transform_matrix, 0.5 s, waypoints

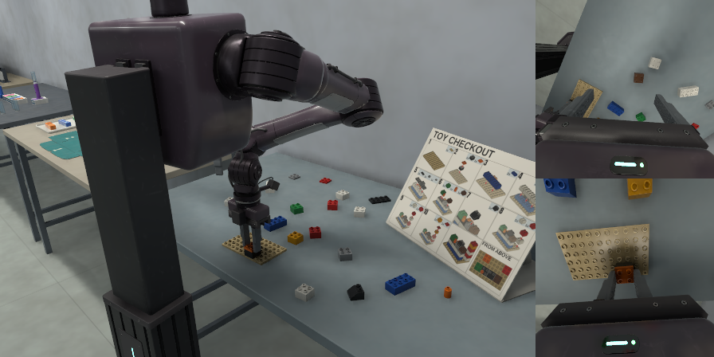R 222 2 38, 0 0 -100, -11 -99 0, 31. L 362 203 182, -1 0 -100, 94 35 -1, 110. Base. Camera -574 -754 658, 70 61 -37, 63 -77 -7
right matrix: 0.994 -0.113 -0.003 0.222 -0.113 -0.994 0.000 0.002 -0.003 0.000 -1.000 0.038; gripper: 0.031
left matrix: -0.349 0.937 -0.005 0.362 0.937 0.349 -0.004 0.203 -0.002 -0.006 -1.000 0.182; gripper: 0.110
base: 0.000 0.000 0.000

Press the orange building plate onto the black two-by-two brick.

right matrix: 0.994 -0.113 0.001 0.222 -0.113 -0.994 -0.002 0.002 0.001 0.002 -1.000 0.038; gripper: 0.044
left gripper: 0.076
